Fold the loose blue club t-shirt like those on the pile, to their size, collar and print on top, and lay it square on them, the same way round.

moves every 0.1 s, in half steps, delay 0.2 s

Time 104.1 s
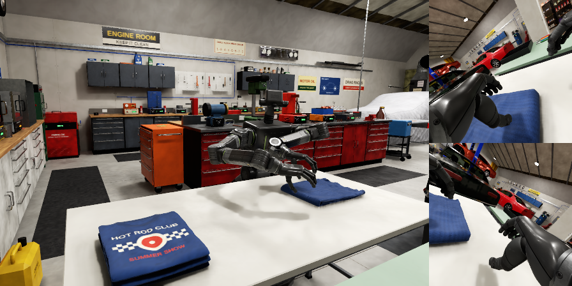C509 R593588529550587505585452481063t515508624i521586625m504586625r488586622l472588609e502564590 L612587577534587464424548544062t515492624i521414625m504415625r487414622l473412609e647540635

B493484516
B489477522
B486470529
B484465534
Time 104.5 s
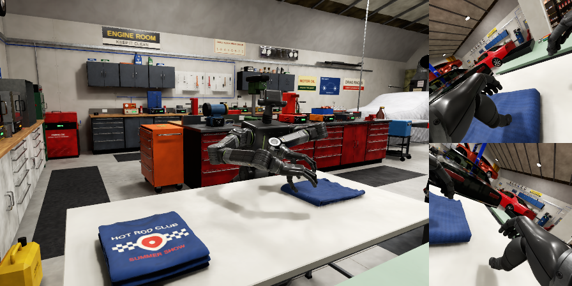C509 R594588529550587506586452484063t515508624i521586625m504586625r488586622l472588609e501564588 L611588578535587465422548541062t515492624i521414625m504415625r487414622l473412609e645540637

B482460540
B480456544
B478450549
B477447552
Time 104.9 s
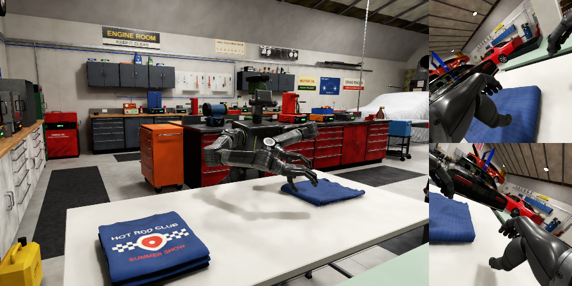C509 R595588531548587513587452495063t515508624i521586625m504586625r488586622l472588609e495565576 L606587581539587470418548531062t515492624i521414625m504415625r487414622l473412609e631540645

B476443555
B474440558
B474440559
B474439560
